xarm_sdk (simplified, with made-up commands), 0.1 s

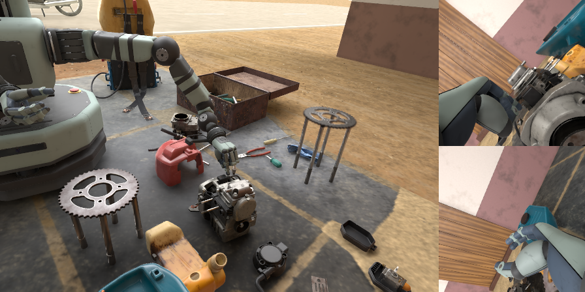R 473 110 422, 48 83 29, 86 -37 -37, 34, tips 13 16 105, 19 63 105, 6 62 105, -9 34 55. L 544 538 154, 58 -2 -82, -82 3 -58, 0, tips 17 -37 67, 15 -38 104, 5 -37 62, -8 -34 56. Camera 1103 145 646, -73 46 -51, 50 86 6
right.set_servo_cartesian([472.7, 110.3, 422.4, -51.6, -62.2, -64.9])
right.set_gripper_position(356)
right.move_thumb(12.5, 16.2, 104.7)
right.move_index(19.4, 62.7, 105.2)
right.move_middle(5.6, 62.4, 105.2)
right.move_ring(-8.5, 33.9, 55.2)
left.set_servo_cartesian([544.0, 537.5, 153.5, -144.8, 0.3, -92.0])
left.set_gripper_position(0)
left.move_thumb(17.5, -37.0, 67.5)
left.move_index(14.8, -38.4, 104.0)
left.move_middle(5.2, -36.5, 62.3)
left.move_ring(-8.3, -33.7, 55.7)

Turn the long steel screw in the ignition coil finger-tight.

right.set_servo_cartesian([472.9, 110.2, 422.2, -51.7, -62.3, -64.9])
right.set_gripper_position(353)
right.move_thumb(12.2, 15.6, 104.7)
right.move_index(19.4, 62.5, 105.1)
right.move_middle(5.6, 62.3, 105.2)
right.move_ring(-8.5, 33.9, 54.6)
left.set_servo_cartesian([544.0, 535.7, 149.4, -144.8, 0.3, -92.0])
left.move_thumb(17.8, -37.5, 67.5)
left.move_index(14.8, -39.4, 105.0)
left.move_middle(5.2, -36.5, 62.2)
left.move_ring(-8.2, -33.7, 55.6)
